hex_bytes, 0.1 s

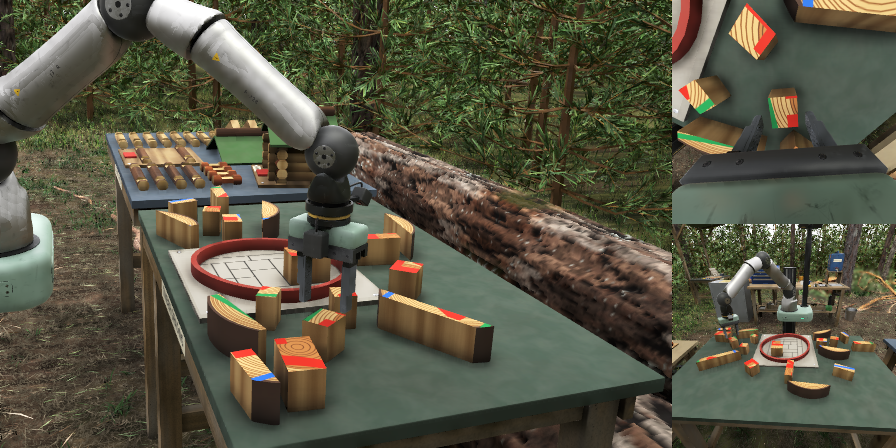R 1 405 999, 0 100 0, 87 0 -50, 61. Base. Camera 497, 1 28 96, 100 -4 0

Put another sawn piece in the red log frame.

7FE7FE871800800800726800800800
